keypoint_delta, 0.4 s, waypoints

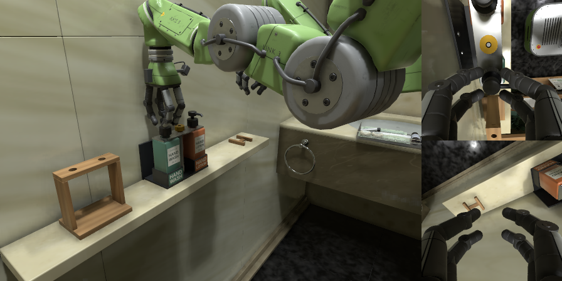R 127 151 889, -23 95 23, -88 -10 -47, 29, tips 18 -23 147, 18 23 147, -18 22 147, -18 -22 146. L -122 203 710, 0 100 0, 72 0 -69, 22, tips 18 19 147, 18 -19 147, -18 -19 147, -18 20 146. Base. Camera 386, 0 35 94, 100 1 0

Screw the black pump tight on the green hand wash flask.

R500500500t500500500i500500500m500499499r500500500 L500520500500501502499500501t500500500i500499500m500499500r500500500 B500500500
